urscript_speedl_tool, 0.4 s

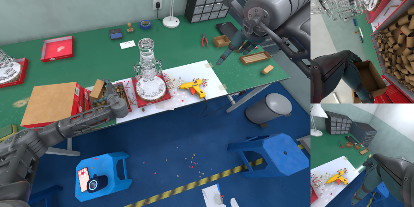R 260 305 339, -11 99 6, 78 5 62, 96, tips 15 -12 123, 21 106 124, 4 106 125, -13 107 122. L -315 601 371, -92 35 20, -22 -1 -98, 96, tips 15 17 120, 22 -107 124, 4 -104 125, -13 -104 122. Base. Camera 1509, 0 90 44, 100 0 0

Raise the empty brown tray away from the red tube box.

speedl(in_tool([0.000, 0.000, 0.000, 0.00, 0.00, 0.00]), a=5) # right
rq_move(0) # right
set_thumb([0.000, 0.000, 0.000]) # right
set_index([0.000, 0.000, 0.000]) # right
set_middle([0.000, 0.000, 0.000]) # right
set_ring([0.000, 0.000, 0.000]) # right
speedl(in_tool([-0.071, 0.000, -0.032, -0.04, 0.71, -0.03]), a=5) # left
rq_move(10) # left
set_thumb([0.000, 0.000, 0.000]) # left
set_index([0.000, 0.000, 0.000]) # left
set_middle([0.000, 0.000, 0.000]) # left
set_ring([0.000, 0.000, 0.000]) # left
set_base([0.000, 0.000, 0.000])
